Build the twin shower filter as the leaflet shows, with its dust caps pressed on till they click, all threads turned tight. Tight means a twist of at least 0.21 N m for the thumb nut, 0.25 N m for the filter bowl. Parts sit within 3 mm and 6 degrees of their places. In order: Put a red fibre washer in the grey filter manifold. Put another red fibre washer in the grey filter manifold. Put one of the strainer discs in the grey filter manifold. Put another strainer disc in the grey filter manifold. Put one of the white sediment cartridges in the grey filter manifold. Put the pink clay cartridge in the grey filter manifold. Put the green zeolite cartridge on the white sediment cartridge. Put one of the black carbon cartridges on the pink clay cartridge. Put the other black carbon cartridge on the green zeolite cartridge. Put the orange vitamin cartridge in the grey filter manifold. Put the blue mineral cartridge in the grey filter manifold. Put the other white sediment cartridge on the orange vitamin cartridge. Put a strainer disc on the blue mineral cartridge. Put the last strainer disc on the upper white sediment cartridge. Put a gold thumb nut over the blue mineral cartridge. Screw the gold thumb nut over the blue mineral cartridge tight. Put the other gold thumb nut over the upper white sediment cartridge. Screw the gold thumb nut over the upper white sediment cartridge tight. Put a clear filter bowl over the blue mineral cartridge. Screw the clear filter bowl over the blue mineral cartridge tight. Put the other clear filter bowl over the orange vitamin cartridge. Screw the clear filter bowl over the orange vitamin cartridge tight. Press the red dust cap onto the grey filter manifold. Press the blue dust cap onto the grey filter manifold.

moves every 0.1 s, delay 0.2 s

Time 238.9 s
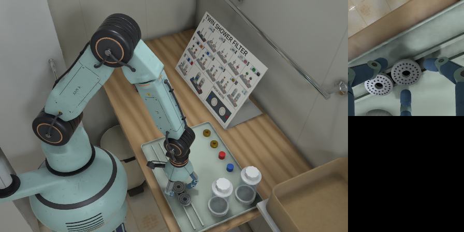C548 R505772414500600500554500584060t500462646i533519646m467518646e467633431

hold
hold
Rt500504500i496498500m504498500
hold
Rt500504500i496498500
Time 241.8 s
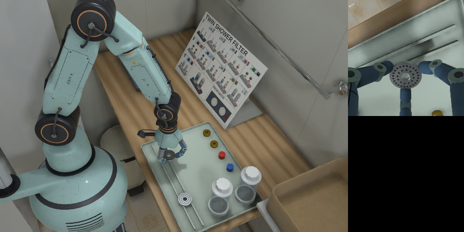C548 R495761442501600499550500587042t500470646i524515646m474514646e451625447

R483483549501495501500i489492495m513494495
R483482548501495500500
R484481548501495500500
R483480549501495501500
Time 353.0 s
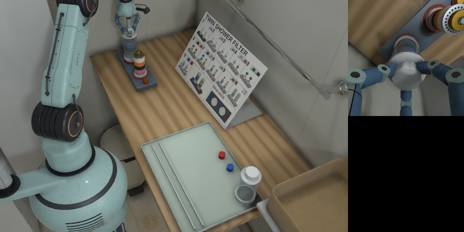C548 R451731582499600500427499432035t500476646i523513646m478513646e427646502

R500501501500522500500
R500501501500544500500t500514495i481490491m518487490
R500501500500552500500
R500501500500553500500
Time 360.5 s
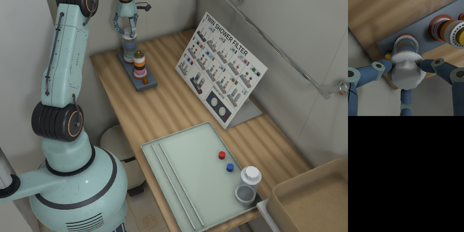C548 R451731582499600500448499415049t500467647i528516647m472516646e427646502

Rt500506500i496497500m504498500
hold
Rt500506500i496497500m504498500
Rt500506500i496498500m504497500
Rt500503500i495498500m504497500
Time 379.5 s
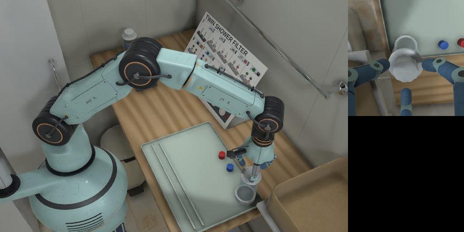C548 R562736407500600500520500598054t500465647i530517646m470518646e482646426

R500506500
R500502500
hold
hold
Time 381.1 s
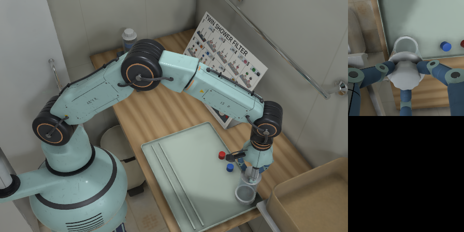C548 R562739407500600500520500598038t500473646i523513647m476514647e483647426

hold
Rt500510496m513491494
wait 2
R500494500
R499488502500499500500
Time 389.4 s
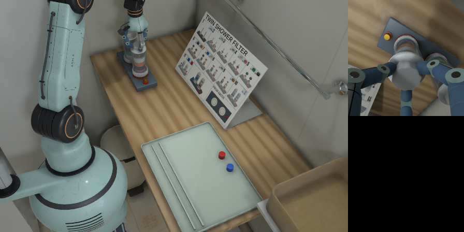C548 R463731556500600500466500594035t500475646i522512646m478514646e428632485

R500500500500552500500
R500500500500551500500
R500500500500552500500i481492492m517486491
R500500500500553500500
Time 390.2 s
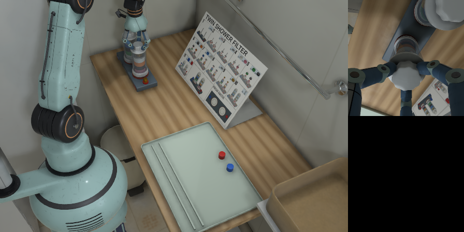C548 R463731557499600500597501525035t500475646i522513646m477514646e428632485

R499500500500552500500
R499500500500552500500
R499500500500552500500
R499499500500552500500
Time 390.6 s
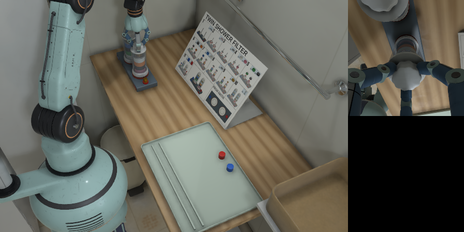C548 R463731557499600500590500457035t500476646i522513646m477514646e428632486

R500499500500552500500
R500499501500553500500
R499499501500553500500
R499499501500548500500
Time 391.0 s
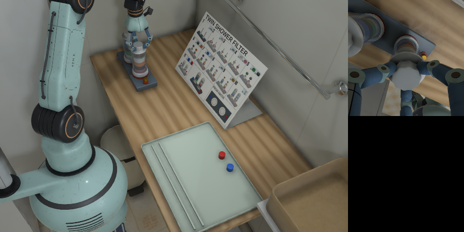C548 R463731557499600500533500406035t500475646i522513646m477513646e428632486

R499499501500530500500
hold
hold
R499499501
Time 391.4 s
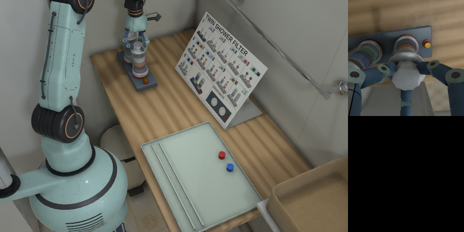C548 R463731557499600500477500403035t500476646i522513646m477514646e428633486

Rt500510496i486493494m514489493
Rt500504499i495498498m505496498
Rt500499500i501501500m499500500
Rt500497500i503502500m497501500
Rt500495500i504502500m496502500
hold
Rm498501500
Rt500498500
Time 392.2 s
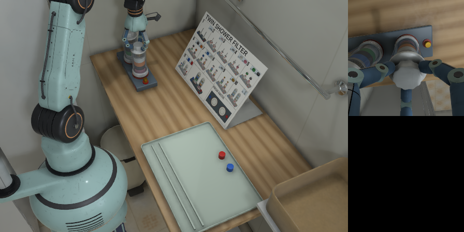C548 R463731557499600500477500403041t500472646i526515646m475515646e428633486

R500501500500496500500t500498500m499500500
R500501499500477500500
R500500499500457500500
R500499500500447500500i501501500
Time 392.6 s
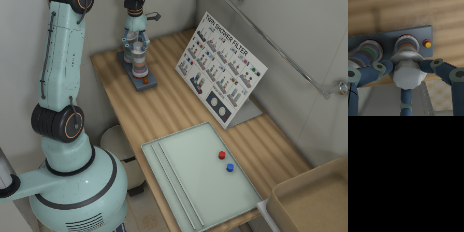C548 R463731557499600500479500402046t500469646i527516646m473516646e428633486

R499500500500445500500
R499501499500445500500
R500500499500445500500
R500499500501446500500
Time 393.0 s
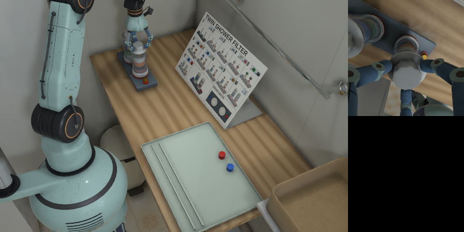C548 R463731557499600499559500419048t500468646i528516646m472516646e428632486

R500500500501445501500
R501500499500445500500
R501500500500445500500
R500500500500446500500
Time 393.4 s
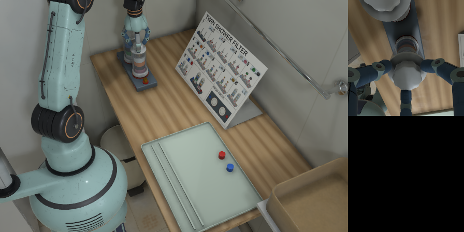C548 R463731557499600500597501477048t500468646i528517646m472516646e428632485

R500500500500446500500
R500500500500444500500
R500500500500445500500
R501500500500446500500
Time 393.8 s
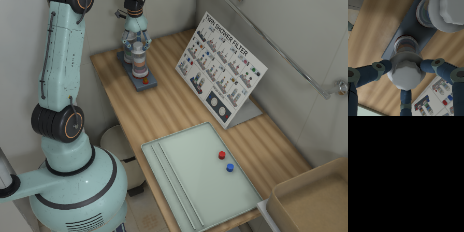C548 R463731556499600500576501565048t500468646i528517646m472516646e428632486

R501500500500445500500
R500501500500445500500
R500501500500446500500
R500500500500446500500
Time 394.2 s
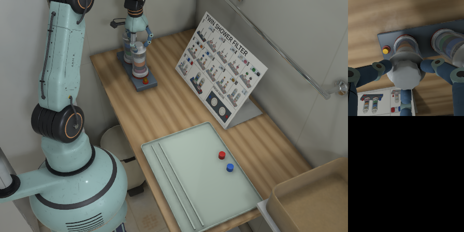C548 R463731556499600500514500599048t500468646i528517646m472516646e428632486

R500500500501445500500
R500500501501445500500
R500500500500445500500
R500500500500445500500
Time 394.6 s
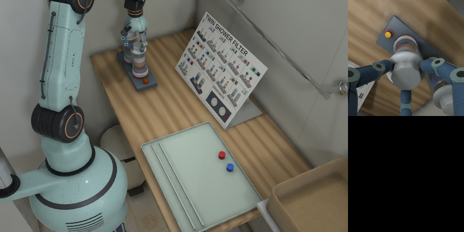C548 R463731556499600500429499570048t500468646i528517646m472516646e428632486

R500500500500446500500
R500500500500446499500
R499500500501445499500
R499500500501444500500
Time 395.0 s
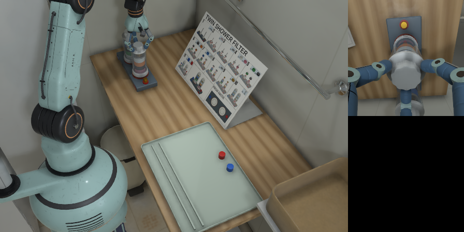C548 R463731556499600500400499505048t500468646i528517646m472516646e428632486

R500500500500449500500
R501500500500468500500
R500500500500488500500
hold
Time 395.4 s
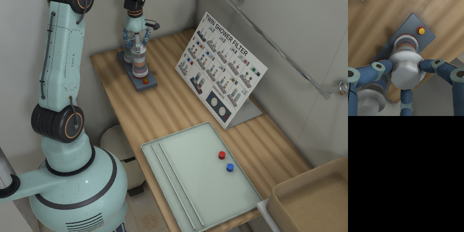C548 R463731557499600500431500428048t500468646i528517646m472516646e428632486

hold
Rt500505500i496497500m504498500
hold
hold
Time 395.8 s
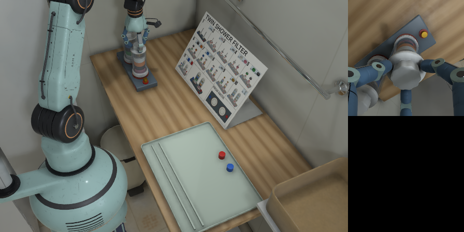C548 R463731557499600500434500425047t500469646i528516646m473516646e428632486

Rt500505500i496498500m504498500
Rt500499500i496498500m504498500
Rt500499500i499499500m504498500
Rt500504498i496497498m504497498
Rt500511496i488493495m511493495
Rt500517494i481490491m518490491
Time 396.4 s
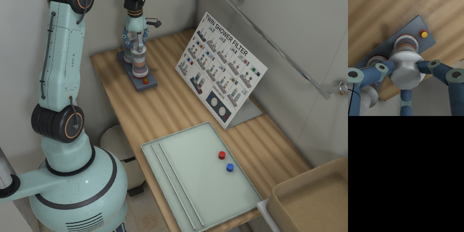C548 R463731556499600500434500425038t500473646i524513647m478513646e428632485

Ri481489491m518490491
R500500500500504500500
R500500500500523500500m518489491
R500500500500543500500
R500500500500553500500i481490491
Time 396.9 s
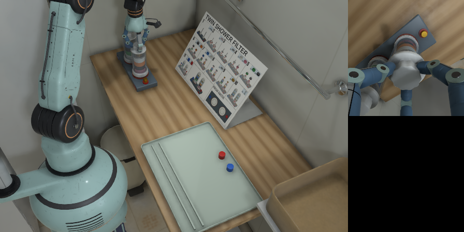C548 R463731557499600500429500429035t500475646i523513646m479513646e428632486

R500500500500555500500
R500499500500556501500
R500499500500555501500
R500499500499556500500
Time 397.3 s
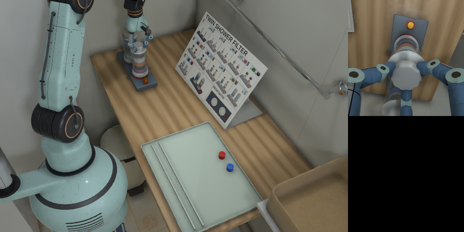C548 R463731557499600500401499510035t500474646i523513646m479513646e428632486

R499499500499555500500
R499499500500555500500
R500499499500555500500
R499499500500554500500
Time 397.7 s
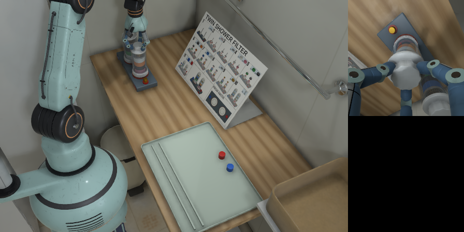C548 R463731557500600500441500581035t500474646i523513646m478513646e428633486

R499499500500555500500
R499499500500555500500
R499499500500556500500
R499499500501555500500
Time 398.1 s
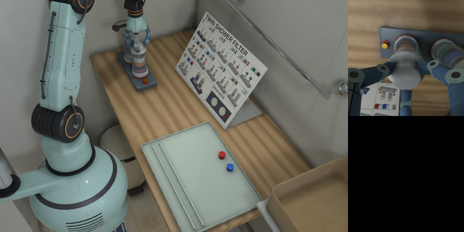C548 R463731557500600499509501600035t500474646i522513646m478513646e428633486

R499499500501555500500
R499499500500555500500
R500498501500555500500
R500498501500555500500
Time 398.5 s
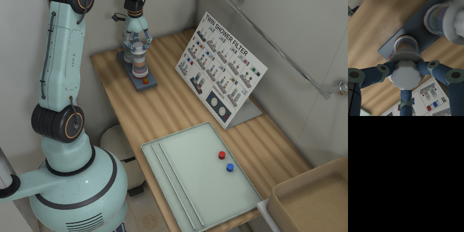C548 R463732556500600500580501560035t500475646i522513646m478513646e428632486

R499498500500556500500
R500498501501555500500
R500498501501554500500
R500498500500555500500
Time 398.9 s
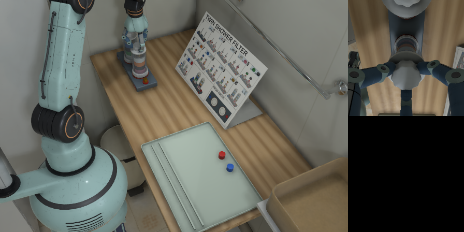C548 R463732556499600500596501472035t500475646i522513646m478513646e428633486

R500498501500556500500
R500498501500555500500
R500498500500555500500
R500498500500555500500
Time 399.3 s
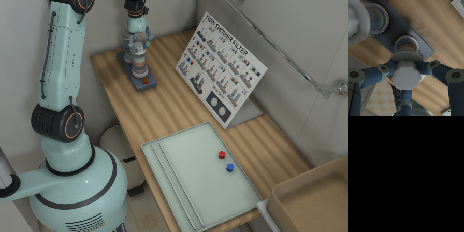C548 R463732556499600500544500410035t500475646i522513646m478513646e428633486

R500498500500552500500
R500498500500532500500
R500498500500511500500
hold
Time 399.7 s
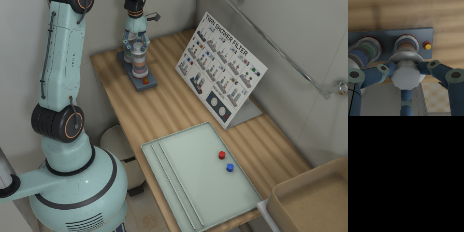C548 R463732557499600500480500402035t500475646i522513646m478513646e428632486

Ri481490491m518490491
hold
hold
R500497500
R500496500
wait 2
Rt500507497i490495496m510495496
Rt500499500i500499500m500499500
Rt500498500i502501500m498501500
Rt500496500i503502500m497502500
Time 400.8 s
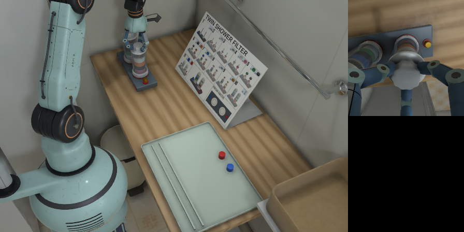C548 R463731557499600500476500403037t500474646i523514647m478514647e428632486

Rt500494500i504502499m495502499
Ri504502500
Ri503501500m497501500
hold
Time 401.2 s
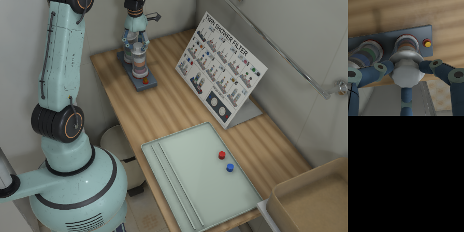C548 R463731557499600501476500403045t500469646i526516646m474516646e428632485

R500500500499488500500
R500500500500466500500
R500500500500451500500
R500500499500445500500
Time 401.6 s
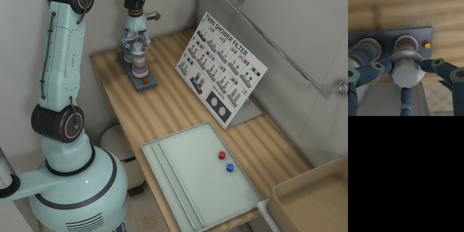C548 R463731557499600500490500400049t500467646i528516647m472517646e428632486

R500500500500444500500
R500501500501445500500
R500501500501445500500
R500500500500446500500
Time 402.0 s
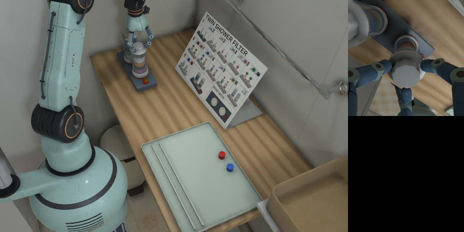C548 R463731557499600500566500425049t500467646i528516647m472517647e428632486

R500500500500446500500
R500500500500445500500
R500500500500445500500
R500500500500445500500
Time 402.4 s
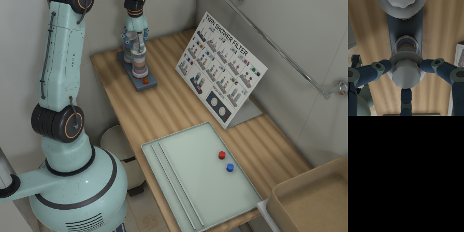C548 R463731556499600500600501497049t500467646i528516647m472517647e428632486

R500500500500445500500
R500500500500446500500
R500500500500446500500
R500500500500445500500
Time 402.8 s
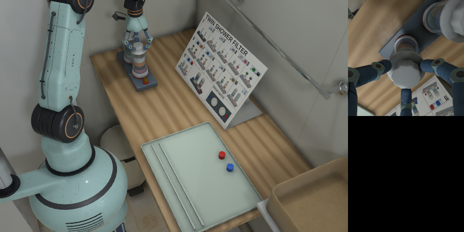C548 R463731556499600499570501572049t500467646i528516647m472517647e428632486

R500500500500445500500
R500501500500445500500
R500501500500445500500
R500500500500445500500
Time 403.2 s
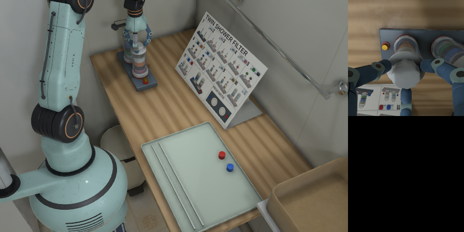C548 R463731556500600500494500600049t500467646i528516647m472517647e428632486

R500500500500446500500
R500500500500445500500
R500500500500445500500
R500500500500445500500
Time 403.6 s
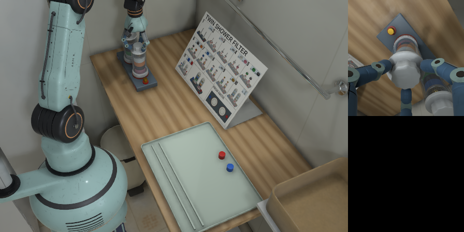C548 R463731556500600500423500564049t500467646i528516647m472517647e428632486

R500500500500445500500
R500500500500446500500
R500500500501445500500
R500500500501445500500
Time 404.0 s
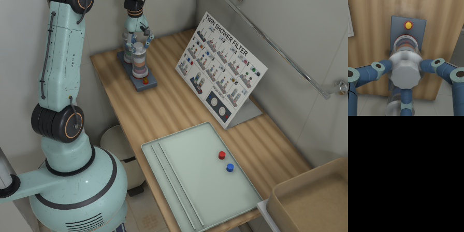C548 R463731556499600500401499486049t500467646i528516647m472517647e428632486

R500500500500457500500
R500500500500480500500
R500500500500495500500
R500500500
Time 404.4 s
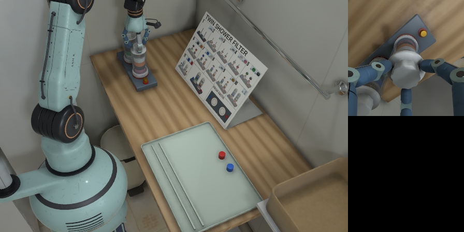C548 R463731557499600500433500426049t500467646i528516647m472517647e428632486

hold
R500500500500500500500
Rt500505500i496497500m504497500
hold
Ri496497500m504497500
Rt500505500i496498500m504498500
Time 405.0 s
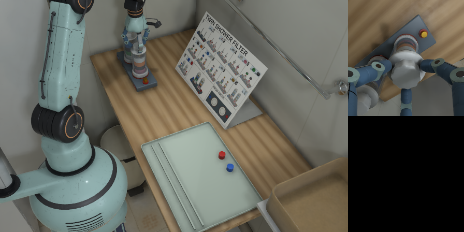C548 R463731556499600500433499425048t500468646i528516647m473516647e428632486

Ri496498500m504498500
Rt500499500i498499500m504498500
Rt500503499i495497498m505497498
Rt500510496i488493494m512493494
Rt500515495i483490492m516491492
Rt500511496i486493494m513493494
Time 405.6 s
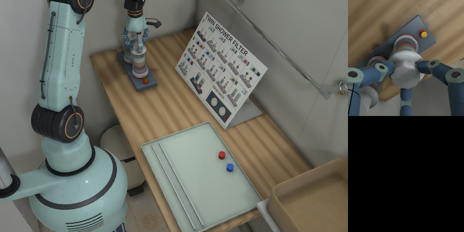C548 R463731556499600500433499426037t500473647i523513647m478513647e428632486

R500500500500504500500
R500500500500522500500
R500500500500542500500m512492494
R500500500500551500500
R500500500500553500500t500512495i485492493m514491493
